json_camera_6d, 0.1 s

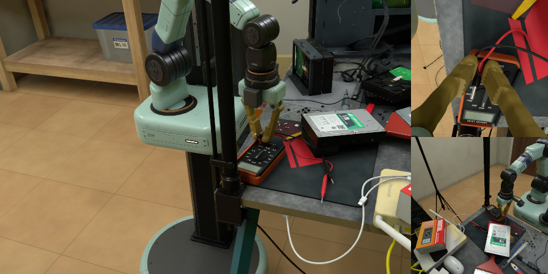R 122 -8 934, 8 84 53, 80 27 -54, 7. Camera 541, -8 -85 -53
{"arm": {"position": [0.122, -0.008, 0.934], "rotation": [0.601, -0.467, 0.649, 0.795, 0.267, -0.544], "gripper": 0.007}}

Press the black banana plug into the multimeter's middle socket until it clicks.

{"arm": {"position": [0.121, -0.005, 0.936], "rotation": [0.588, -0.573, 0.571, 0.794, 0.277, -0.541], "gripper": 0.006}}
